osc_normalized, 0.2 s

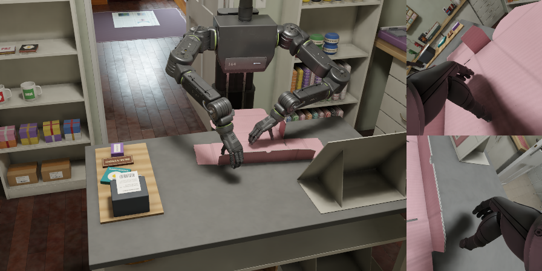R 648 -161 82, -19 -15 -97, 74 62 -24, 61, tips 13 3 105, 18 77 105, 4 77 105, -10 78 102, -24 78 91. L 441 14 25, 0 -1 -100, -8 100 -1, 81, tips 12 10 103, 18 -89 104, 3 -90 105, -10 -90 102, -23 -88 86. Base. Camera 1923 -443 975, -85 12 -52, 13 99 1

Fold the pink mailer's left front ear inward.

[-0.009, 0.009, -0.148, 0.000, 0.000, 0.000, -0.53, 0.000, 0.000, 0.000, 0.000, 0.000, 0.000, 0.000, 0.000, 0.000, 0.000, 0.000, 0.000, 0.000, 0.000, 0.000, -0.006, 0.003, -0.054, 0.013, -0.002, -0.001, -1.00, 0.000, 0.000, 0.000, 0.000, 0.000, 0.000, 0.000, 0.000, 0.000, 0.000, 0.000, 0.000, 0.000, 0.000, 0.000, 0.000, 0.000, 0.000]
